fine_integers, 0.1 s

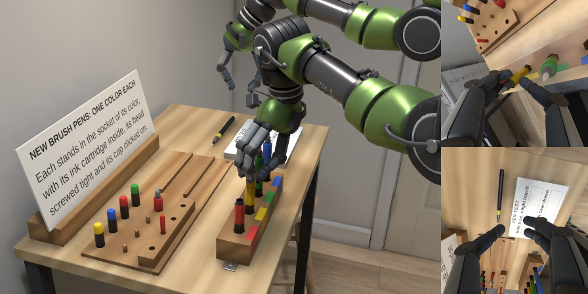R 525 -333 139, 0 1 -100, -97 -25 0, 30, tips 0 -24 145, 12 23 147, -12 23 146. L 392 23 117, 28 40 -87, -51 -71 -49, 13, tips 0 17 146, 12 -13 147, -12 -14 147. Base. Camera 194 777 585, 29 -83 -47, -94 -33 1
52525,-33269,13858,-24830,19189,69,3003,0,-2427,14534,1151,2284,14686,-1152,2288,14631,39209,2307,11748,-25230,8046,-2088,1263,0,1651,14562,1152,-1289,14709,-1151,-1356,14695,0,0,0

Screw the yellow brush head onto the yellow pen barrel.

52526,-33248,13864,-24829,19189,69,3028,0,-2432,14530,1151,2335,14681,-1152,2296,14625,39088,2586,11700,-23135,13528,-3499,0,0,723,14210,1151,-627,14455,-1151,-924,14439,13,9,2
